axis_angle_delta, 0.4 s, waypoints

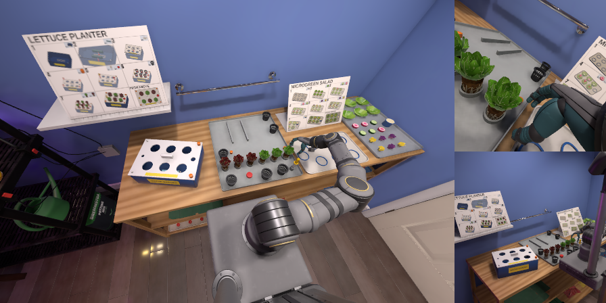R 430 -366 806, -1 24 -97, 100 10 2, 54, tips 13 7 104, 20 73 105, 5 73 105. Base. Head -13 55. Camera 9 141 1523, 56 -13 -82, -23 -97 0

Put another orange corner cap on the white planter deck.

position: 3.6 2.1 0.1; rotation: -0.48 -0.13 0.87 20.8; gripper: 3.4; thumb: 0.0 1.0 0.0; index: 0.0 -1.1 0.0; middle: 0.0 -1.0 0.0
base: 0.0 0.0 0.0
